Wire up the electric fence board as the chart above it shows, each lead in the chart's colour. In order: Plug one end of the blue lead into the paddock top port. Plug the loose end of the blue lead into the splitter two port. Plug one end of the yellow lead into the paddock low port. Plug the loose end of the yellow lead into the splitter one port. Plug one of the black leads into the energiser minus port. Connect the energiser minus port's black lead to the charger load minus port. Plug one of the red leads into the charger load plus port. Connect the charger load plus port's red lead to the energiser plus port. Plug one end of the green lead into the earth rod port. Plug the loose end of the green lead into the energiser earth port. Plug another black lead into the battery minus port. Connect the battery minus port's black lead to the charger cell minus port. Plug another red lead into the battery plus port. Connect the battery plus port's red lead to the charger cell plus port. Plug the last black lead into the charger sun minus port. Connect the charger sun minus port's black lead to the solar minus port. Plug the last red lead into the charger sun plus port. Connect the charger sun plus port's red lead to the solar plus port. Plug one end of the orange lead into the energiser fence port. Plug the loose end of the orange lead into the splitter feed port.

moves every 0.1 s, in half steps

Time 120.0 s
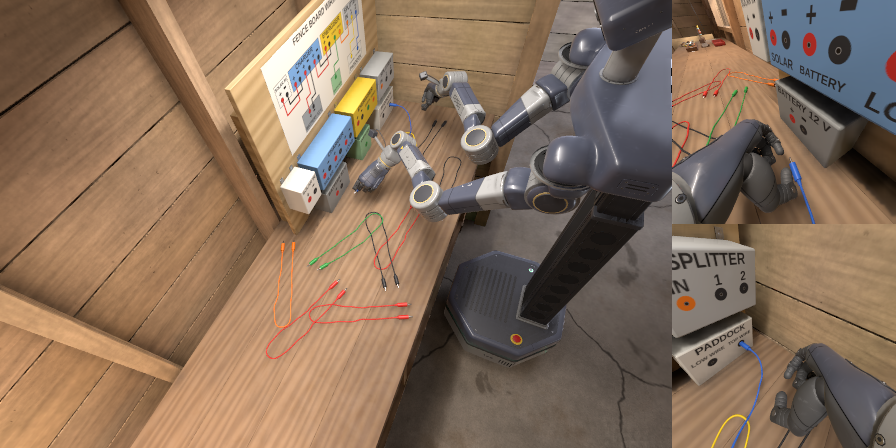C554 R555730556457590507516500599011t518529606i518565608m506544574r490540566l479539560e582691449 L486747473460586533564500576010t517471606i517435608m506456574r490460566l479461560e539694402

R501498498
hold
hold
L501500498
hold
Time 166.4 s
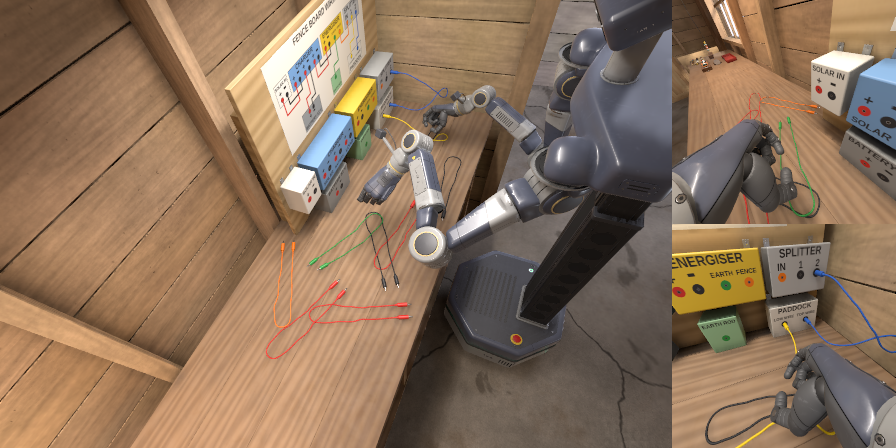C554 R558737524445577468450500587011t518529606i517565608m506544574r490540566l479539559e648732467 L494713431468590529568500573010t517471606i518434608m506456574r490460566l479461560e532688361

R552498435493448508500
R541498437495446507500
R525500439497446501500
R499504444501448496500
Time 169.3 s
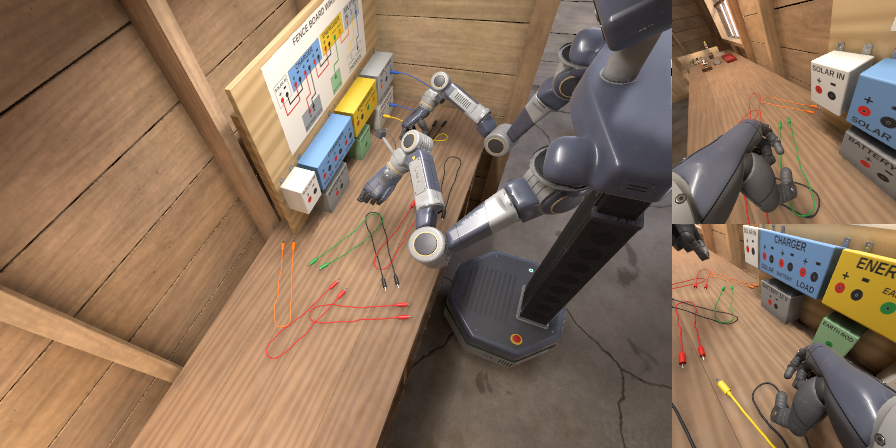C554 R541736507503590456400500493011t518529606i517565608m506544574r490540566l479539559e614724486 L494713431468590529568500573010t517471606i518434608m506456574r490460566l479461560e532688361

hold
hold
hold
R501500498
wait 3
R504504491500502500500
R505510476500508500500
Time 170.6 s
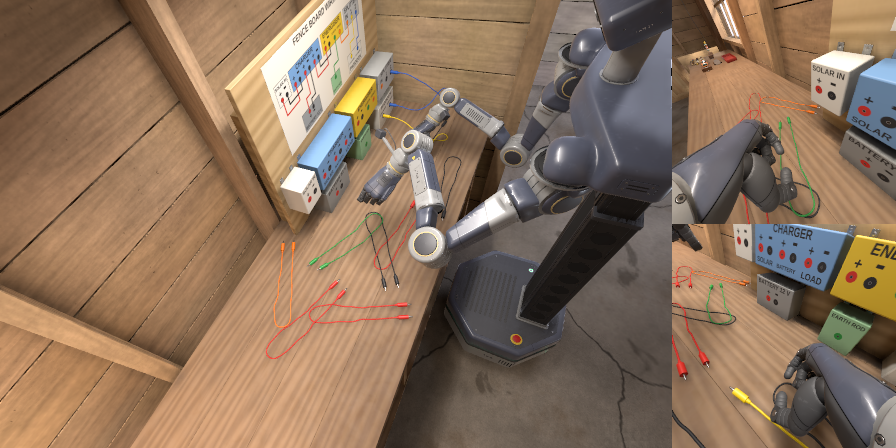C554 R543743494495590456401500511011t518529606i517565608m506544574r490540566l479539559e629730475 L494713431468590529568500573010t517471606i518434608m506456574r490460566l479461560e532688361

R513542425500530500500
R514542432499526502500
R509538456499516502500
R505530483
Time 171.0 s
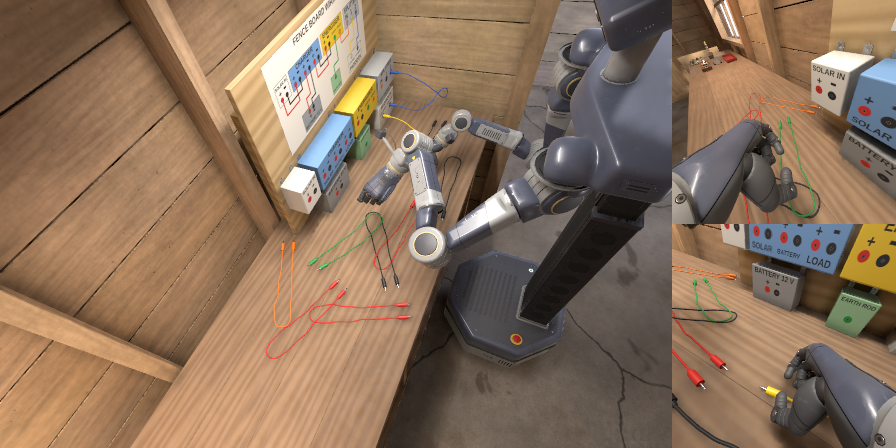C554 R545752480487590458404499529011t518529606i517565608m506544574r490540566l479539559e646732469 L494713431468590529568500573010t517471606i518434608m506456574r490460566l479461560e532688361

R501524496500502500500
R503522499
R502520501
R503518499
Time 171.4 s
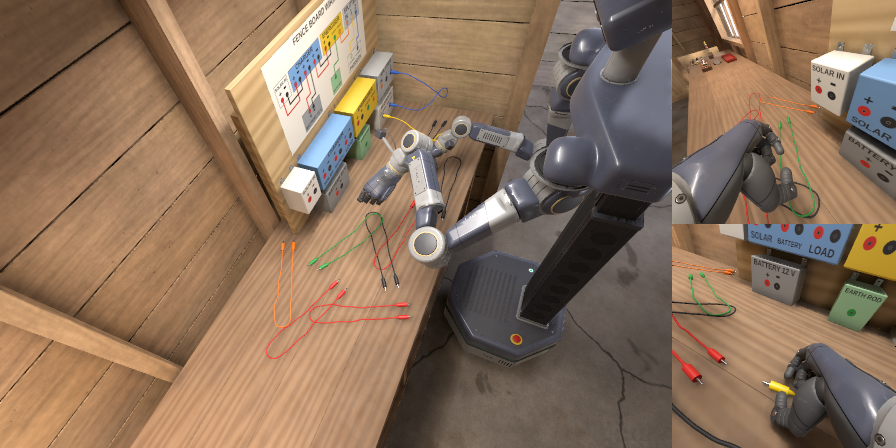C554 R545757480487590458404500529011t518529606i517565608m506544574r490540566l479539559e648732469 L494714431468590529568500573010t517471606i518434608m506456574r490460566l479461560e532688361

R502512501
R502508501
R502504501
hold
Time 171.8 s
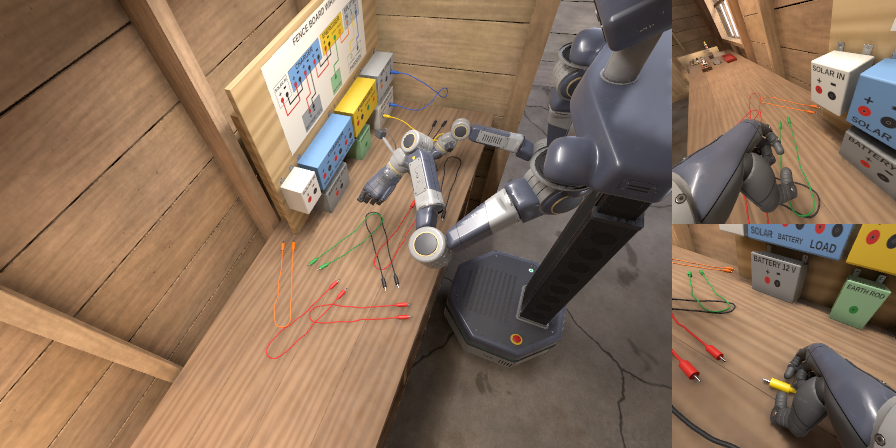C554 R545759480487590458404499529010t518529606i517565608m506544574r490540566l479539559e648732469 L494713431468590529568500573010t517471606i518434608m506456574r490460566l479461560e532688361

hold
Rt500505500i501495500
hold
Ri501495500
Ri500495500
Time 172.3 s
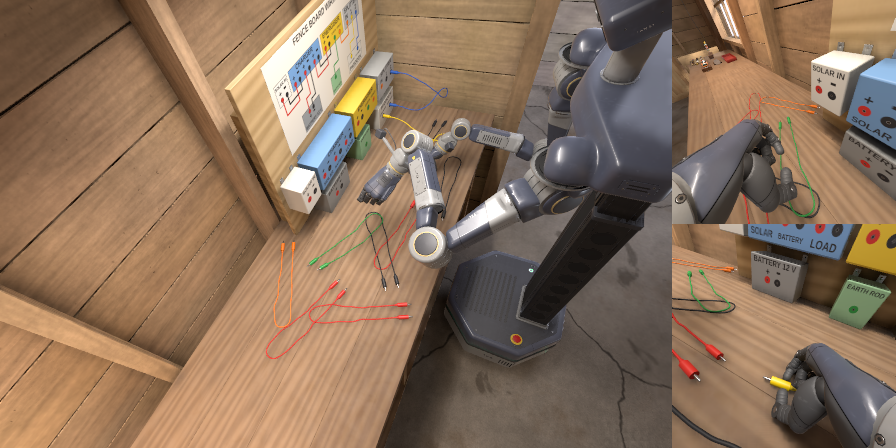C554 R545759480487590458404499529004t518533606i518560608m506544574r490540566l479539559e648732469 L494713431468590529568500573010t517471606i518434608m506456574r490460566l479461560e532688361

Ri500495500
Rt500502500i500499500
Rt500501499i501497498m500500499r500500499
Rt500506496i501493495m500500497r500500497l500500497
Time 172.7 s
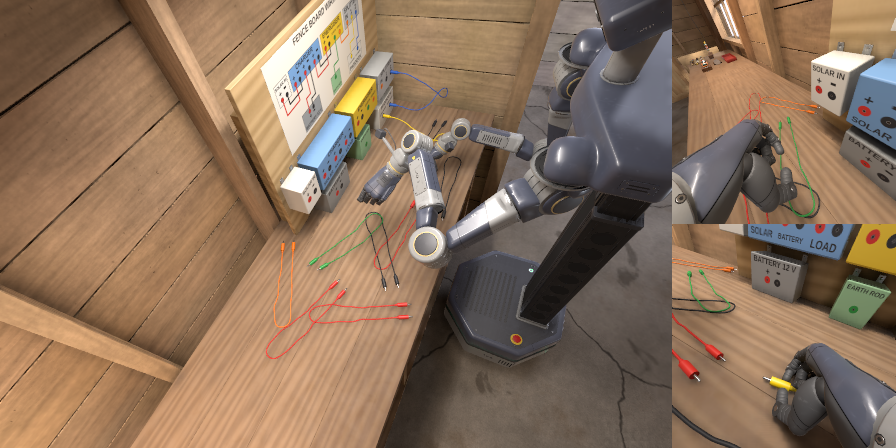C554 R545759480487590458404499529002t518534606i519558608m506544574r490540565l479539559e648732469 L494714431468590529568500573010t517471606i518434608m506456574r490460566l479461560e532688361

Rt501509495i502489494
Rt500505497i501494497m500500497r500500497
Rt500504499i500496499m500500497r500500497l501501498
Rm500500497l501501498
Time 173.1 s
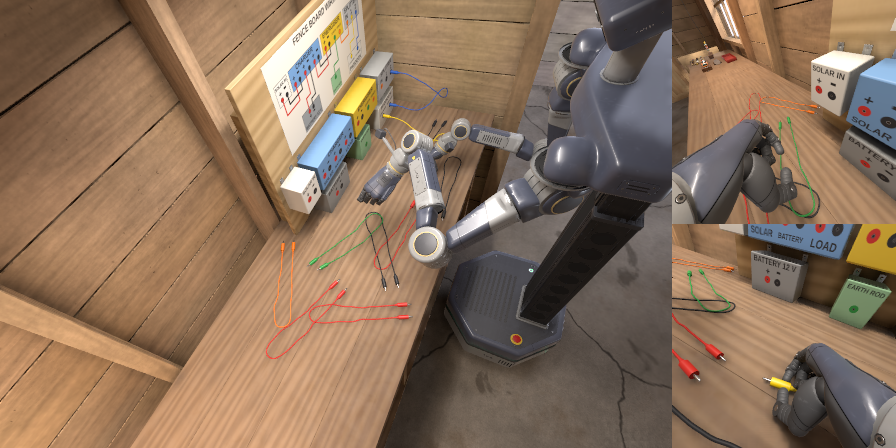C554 R545759480487590458404500529001t518534606i519557607m506544569r491540562l479540556e648732469 L494713431468590529568500573010t517471606i518434608m506456574r490460566l479461560e532688361

Rm500500497r500500497l500501498
Rm500500497r500500497l500500498
hold
R503496499i501495498m500500497r499501498l500500498
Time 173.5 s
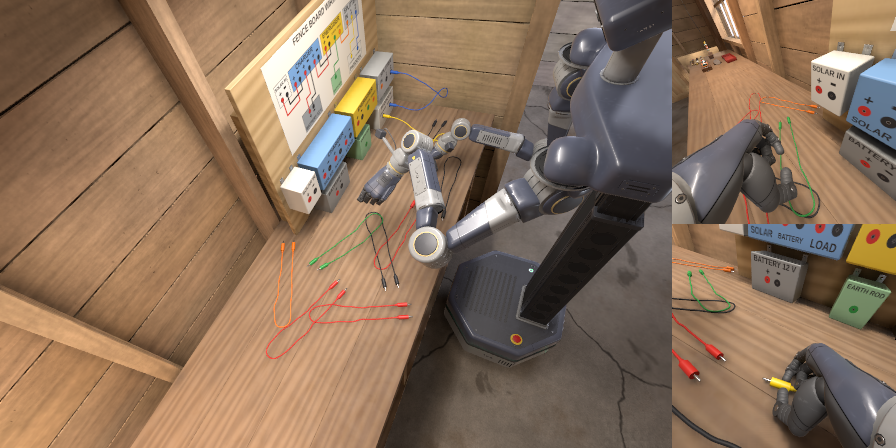C554 R545759480487590458404500529001t518534606i518557608m506544566r491540559l479540553e648732469 L494713431468590529568500573010t517471606i518434608m506456574r490460566l479461560e532688361

R503488499
R503478499
R500466500m500501498r500501499l500501498
R500452500
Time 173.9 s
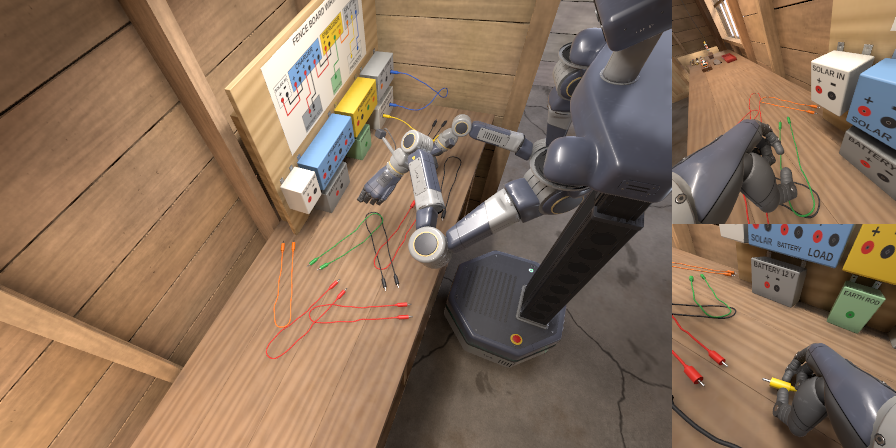C554 R545754480487590458404500529001t518534606i519557608m506544563r490541557l478541551e647732469 L494713431468590529568500573010t517471606i518434608m506456574r490460566l479461560e532688361

R502436501500504500500
R501414503501510503500t501504498r500501499
R500388504502520505500
R498374506503526508500t501505497r500501499
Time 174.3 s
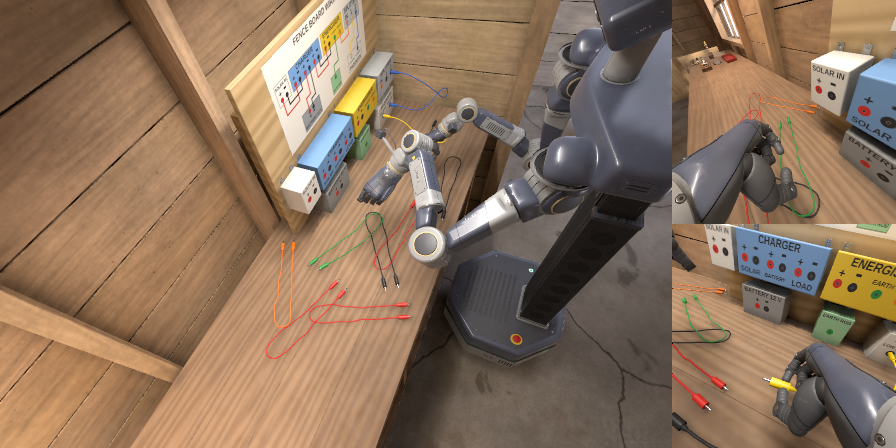C554 R544733481480590461408496540002t518534606i519557608m506545563r490542556l478542551e642732470 L494713431468590529568500573010t517471606i518434608m506456574r490460566l479461560e532688361

R498370506503530508500t501506497i501494497
R494376515505536509500t501507496i502493496
R489384528507542509500t501508496i502492495e411480501
R481402542509548510500t501509496i502491495e415476498
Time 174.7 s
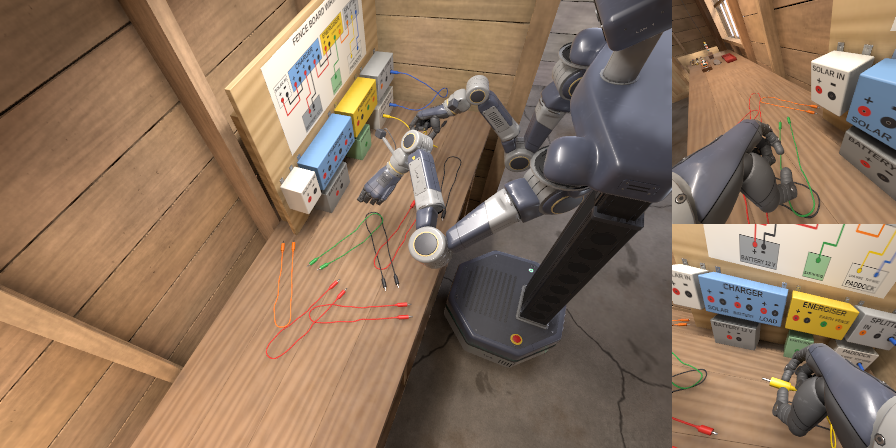C554 R542707486464589474424488564001t518535606i520557607m506545563r490543556l478542551e626730472 L494713431468590529568500573010t517471606i518434608m506456574r490460566l479461560e532688361

R475426557511552511500t501510495i501490494e432478498
R471448566513552510500
R470460570513552510500t501512494i500489494
R473468567514548508500
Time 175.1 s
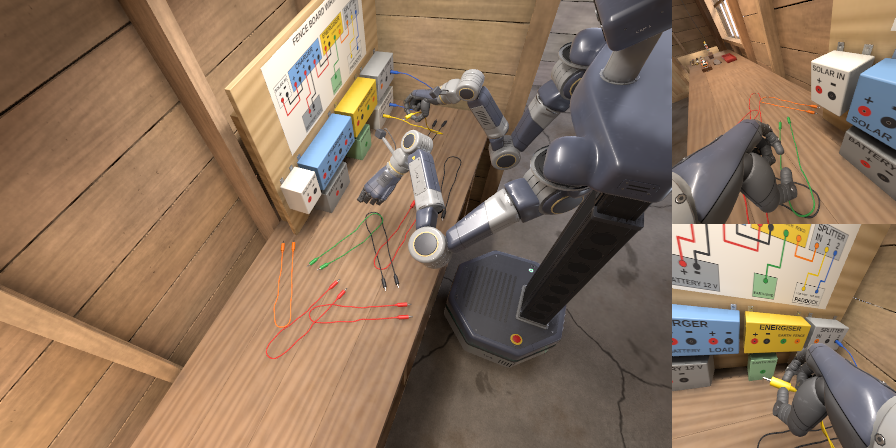C554 R534696501452587498455477586001t518535606i519556607m506545563r490543556l478542551e613725471 L494714431468590529568500573010t517471606i518434608m506456574r490460566l479461560e532688361

R481476559513542505500
R491484544509534504500
R502492527507524503500t502510496i502491496
R507496516506514502500t501506498i501494498
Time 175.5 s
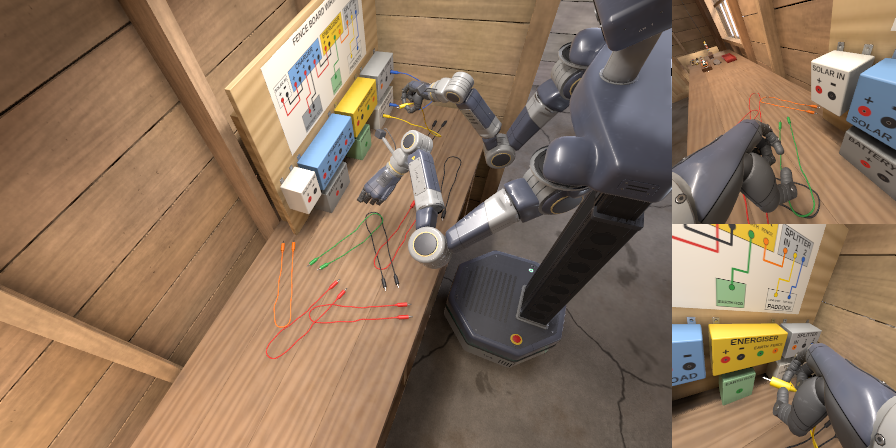C554 R532693510451586515476470592001t518535606i519557608m506545563r490543556l478542551e608722471 L494714431468590529568500573010t517471606i518434608m506456574r490460566l479461560e532688361

Rt501505498i501495498
hold
hold
hold
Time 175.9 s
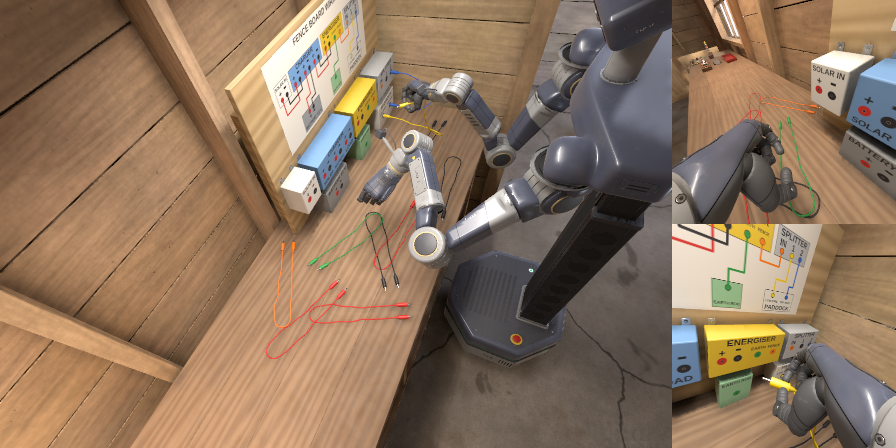C554 R532693510451586516477470592001t518534606i519557608m506545563r490543556l478542551e608722471 L494714431468590529568500573010t517471606i518434608m506456574r490460566l479461560e532688361

hold
B500496500
B500485500
B500470500
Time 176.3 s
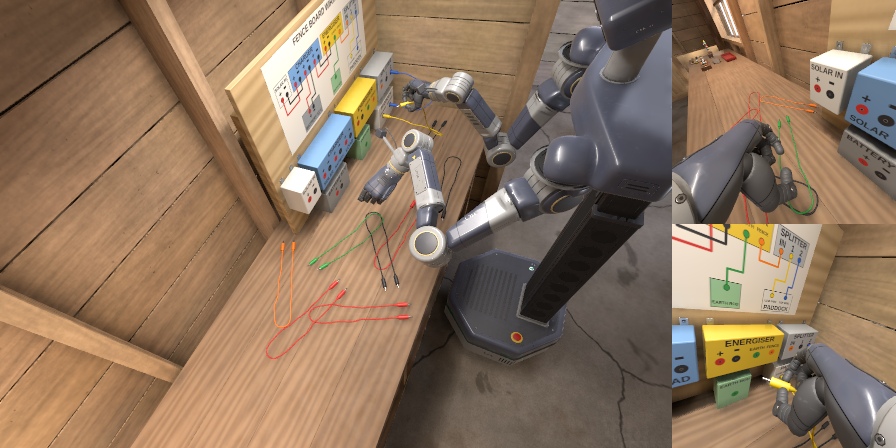C554 R533693512451586517477469592001t518534606i519557608m506545563r490543556l478542551e609722473 L495714433468590530568500573010t517471606i518434608m506456574r490460566l479461560e533688363

B500456500
B500447500
B500442499
B500442499
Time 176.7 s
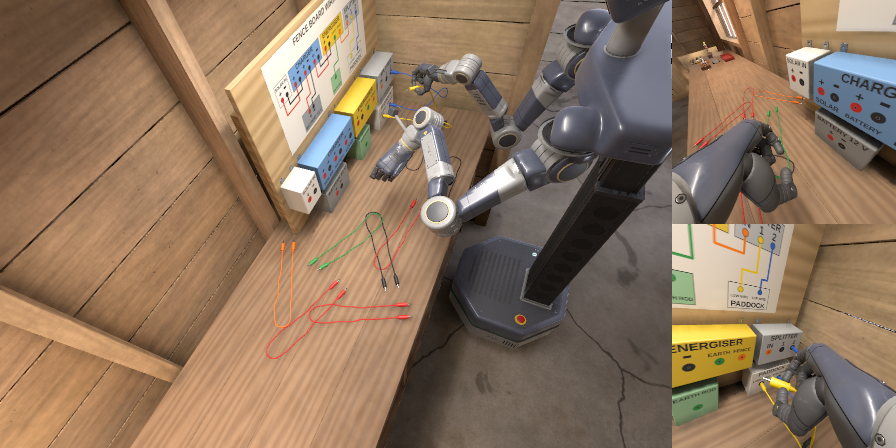C554 R545694536451586516477470593001t518534606i519557608m506545563r490543556l478542551e619723493 L506713457468590529568501573010t517471606i518434608m506456574r490460566l479461560e543688384

B500447500
B500456501
B500467500
B500481500
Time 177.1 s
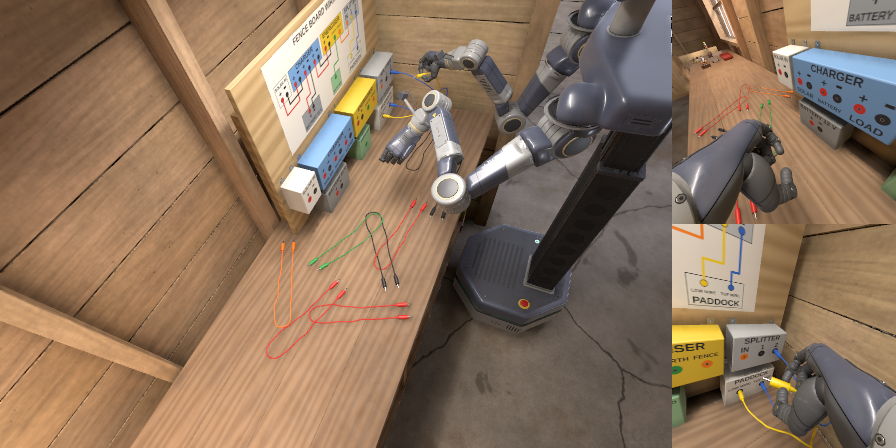C554 R553694552451586516477470593001t518534606i519557608m506545563r490543556l478542551e628722511 L514713472468590529568501573010t517471606i518434608m506456574r490460566l479461560e552688401

hold
hold
hold
hold
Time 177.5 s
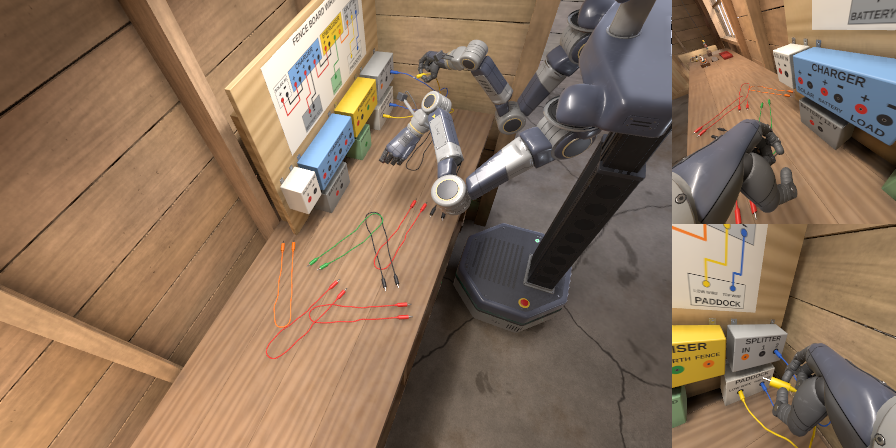C554 R552693550451586516477469592001t518534606i519557608m506545563r490543556l478542551e628722512 L514714471468590530568500573010t517471606i518434608m506456574r490460566l479461560e552688402

R506500507500502500500
hold
hold
hold
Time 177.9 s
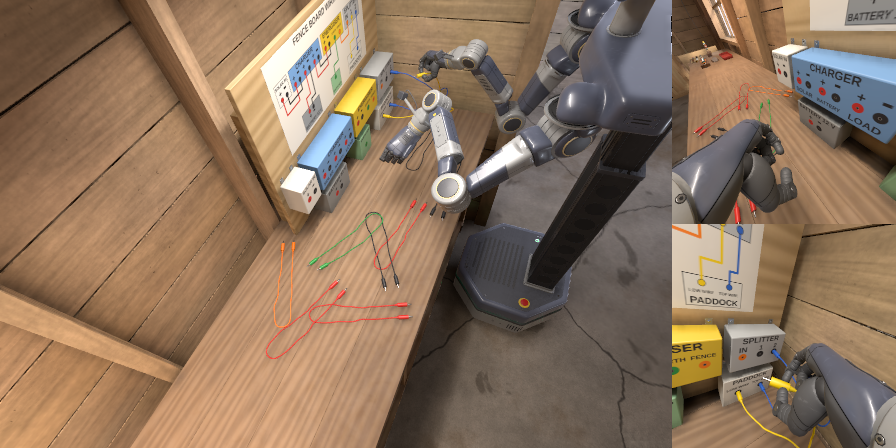C554 R553693552451586517478469593001t518534606i519557608m506545563r490543556l478542551e628722512 L514713472468590529568500573010t517471606i518434608m506456574r490460566l479461560e552688402

hold
hold
hold
hold
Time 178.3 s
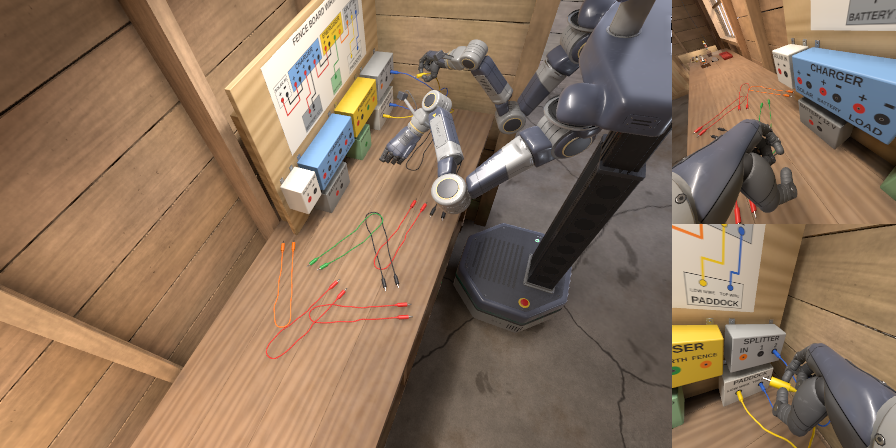C554 R552693551451586517478469593001t518534606i519557608m506545563r490543556l478542551e628722512 L514714472468590529568500573010t517471606i518434608m506456574r490460566l479461560e552688402

hold
hold
R502490505502510501500
R500484511506522502500
